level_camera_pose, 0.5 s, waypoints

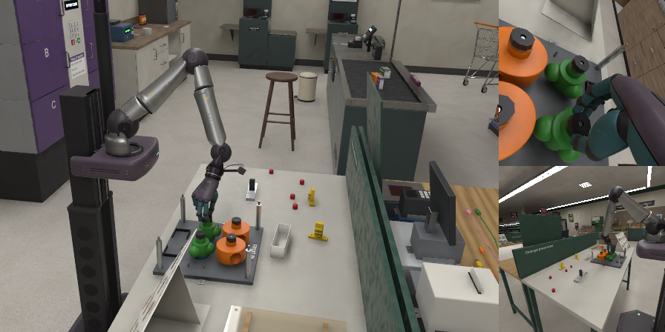R -117 858 1475, 0 100 -1, -46 -1 -89, 24, tips 10 26 124, 24 64 125, 7 67 126, -10 40 59, -21 40 53. Base. Camera 964, 1 40 91, 100 -4 0
R471714619500600499454499411024t500500500i500500500m500500500r500500500l500500500 B500500500

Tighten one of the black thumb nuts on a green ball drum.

R470714619500600500417500444007t514529490i498489497m499484494r499502498l500501499
